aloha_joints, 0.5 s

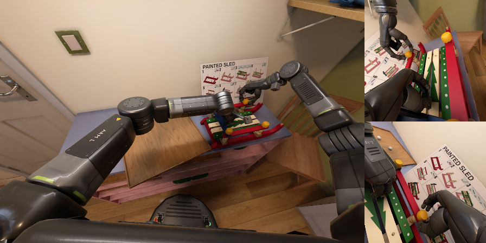R joints 71 42 -54 57 90 -71 -44, 618 -323 136, -1 0 -100, 66 75 -1, 33, tips 15 23 124, 24 70 125, 6 71 125, -10 39 65, -22 40 58. L joints 79 -8 -90 66 54 -56 39, 496 -212 79, 0 0 -100, -73 68 0, 15, tips 15 -32 124, 24 -62 125, 6 -62 125, -10 -40 66, -21 -39 60. Torso joints 296. Base. Head 3 49. Camera 86 2 581, 63 4 -77, 5 -100 0
[1.371, -0.140, -1.575, 1.159, 0.951, -0.973, 0.688, 0.16, 0.015, -0.032, 0.124, 0.024, -0.062, 0.125, 0.006, -0.062, 0.125, -0.010, -0.040, 0.066, -0.021, -0.039, 0.060, 1.244, 0.735, -0.944, 0.986, 1.566, -1.244, -0.760, 0.34, 0.015, 0.023, 0.124, 0.024, 0.070, 0.125, 0.006, 0.071, 0.125, -0.010, 0.039, 0.065, -0.022, 0.040, 0.058, 0.296, 0.000, 0.000, 0.000, 0.052, 0.849]

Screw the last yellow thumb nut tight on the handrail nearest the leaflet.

[1.346, -0.135, -1.595, 1.156, 0.923, -0.952, 0.705, 0.25, 0.017, -0.023, 0.126, 0.023, -0.062, 0.125, 0.007, -0.062, 0.125, -0.010, -0.040, 0.065, -0.021, -0.039, 0.059, 1.283, 0.668, -0.927, 0.827, 1.629, -1.353, -1.028, 0.33, 0.015, 0.023, 0.124, 0.024, 0.069, 0.125, 0.006, 0.070, 0.125, -0.010, 0.039, 0.066, -0.021, 0.039, 0.060, 0.295, 0.000, 0.000, 0.000, 0.053, 0.849]
